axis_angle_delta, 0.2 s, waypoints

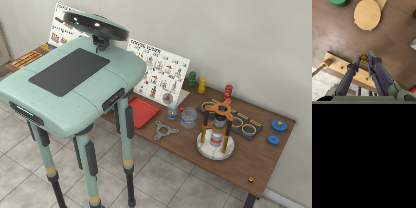R 461 419 68, 0 0 -100, 50 -87 0, 20. Base. Camera -649 -772 1253, 63 40 -66, 55 -84 2

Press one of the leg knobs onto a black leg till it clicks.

position: 0.3 -2.8 3.6; gripper: 0.9
base: 0.0 0.0 0.0
